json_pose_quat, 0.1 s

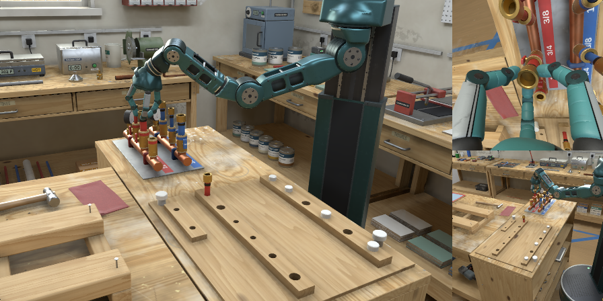R 456 -532 168, 5 -19 -98, -26 94 -20, 23, tips 0 -20 150, 21 12 151, -13 8 150. Base. Camera 1510 379 594, -81 -46 -37, -50 87 3
{"arm": {"position": [0.456, -0.532, 0.168], "rotation": [0.012, -0.133, 0.986, -0.100], "gripper": 0.023, "thumb": [0.000, -0.020, 0.150], "index": [0.021, 0.012, 0.151], "middle": [-0.013, 0.008, 0.150]}, "base": [0.000, 0.000, 0.000]}

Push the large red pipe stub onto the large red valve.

{"arm": {"position": [0.455, -0.534, 0.154], "rotation": [0.007, -0.132, 0.987, -0.090], "thumb": [0.000, 0.010, 0.132], "index": [-0.020, -0.011, 0.118], "middle": [0.024, -0.014, 0.117]}}
